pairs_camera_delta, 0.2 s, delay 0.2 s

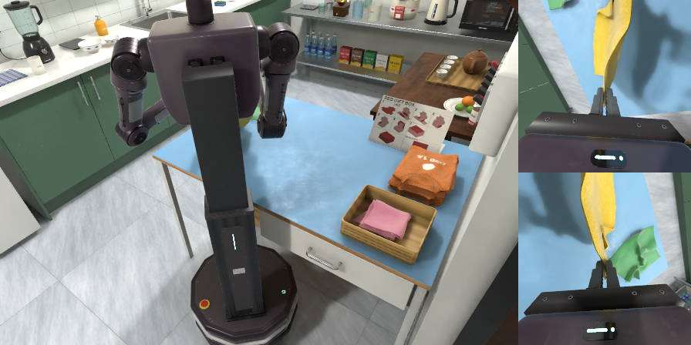R -48 -349 1609, -8 57 82, -43 -76 48, 6. L -245 -279 1544, -7 57 82, 44 76 -48, 4. Base. Camera 1739, -6 -77 -63

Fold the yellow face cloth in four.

R: position x=-11 y=-12 z=-60 rotation rx=+5.3 ry=+6.5 rz=+7.2 grip=-6 | L: position x=-24 y=-35 z=-32 rotation rx=+5.0 ry=+6.7 rz=+7.8 grip=-4 | base forward=+0 left=+0 turn_left=+0.0
